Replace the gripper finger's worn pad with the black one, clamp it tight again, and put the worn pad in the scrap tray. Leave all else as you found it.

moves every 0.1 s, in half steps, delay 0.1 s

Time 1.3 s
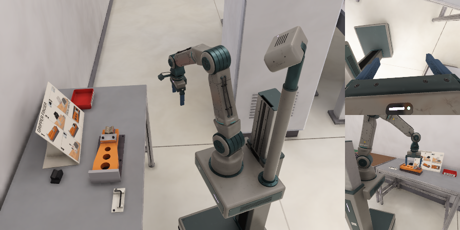C541 R497780604500600500466500594110e537680537

hold
B500500498
B500500493
B500500485
B500500476
B500500468
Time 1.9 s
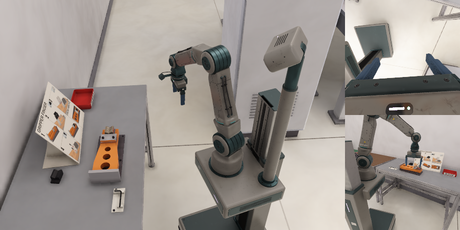C541 R499780606500600500469500595110e537680538

B500500461
R501500502 B500500454
B500500448
R503500501 B500500442
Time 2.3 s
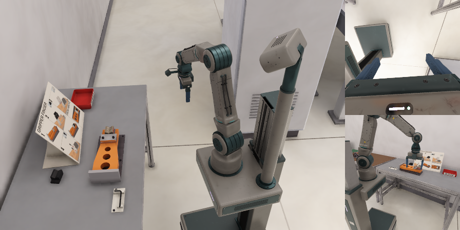C541 R510780613500600500480500598110e540680542

B500500436
B500500431
B500500426
B500500422
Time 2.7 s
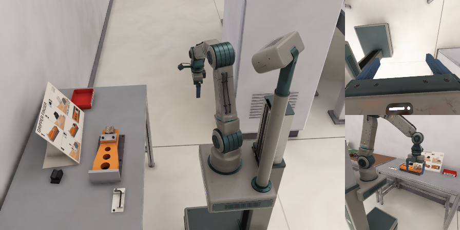C541 R528780622500600500498500600110e544680547

B500500418
B500500415
B500500412
B500500410
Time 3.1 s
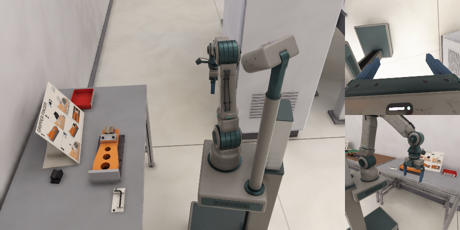C541 R553780628500600500521500598110e551680551

B500500409
B500500410
B500500410
B500500411
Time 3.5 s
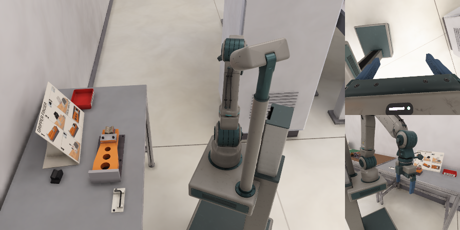C541 R581780628499600500545500589110e560680554

B500500413
B500500416
B500500419
B500500422
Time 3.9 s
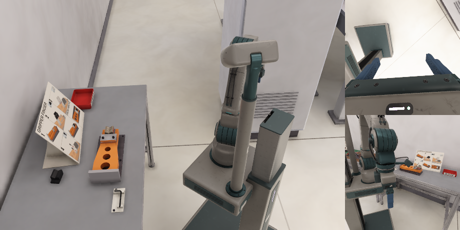C541 R607780622499600500566500575110e568680555

B500500427
B500500433
B500500439
B500500444
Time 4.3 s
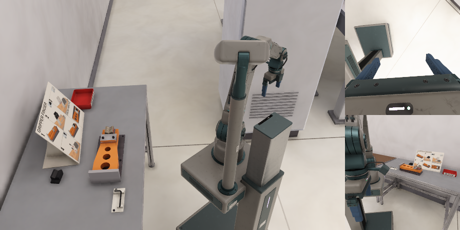C541 R626780612499600500580500561110e575680554

B500500450
B500500458
B500500465
R498500501 B500500473
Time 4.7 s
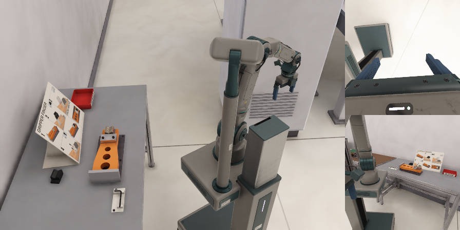C541 R638780603499600500587500549110e579680553

B500500480
B500500488
R498500501
B503500505
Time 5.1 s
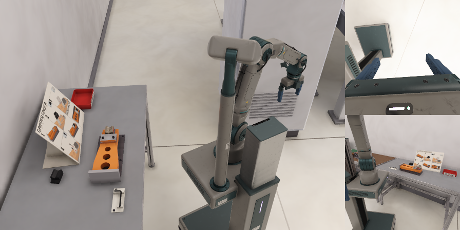C541 R642780599500600500589500545110e581680552

B508500517
B515500529
R497500504 B521501540
B526501550
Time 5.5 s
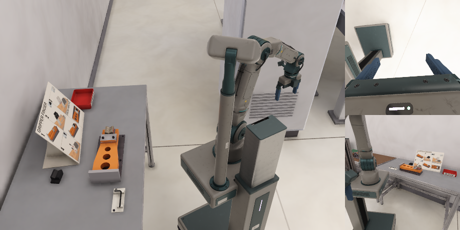C541 R636780606499600500587500549110e576680557

B530502559
B535502565
B539503571
B541503576
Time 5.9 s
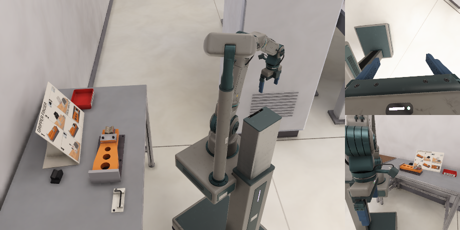C541 R614780628499600500577500563110e562680570

R498500501 B543503581
B545504583
B546504585
B545504584
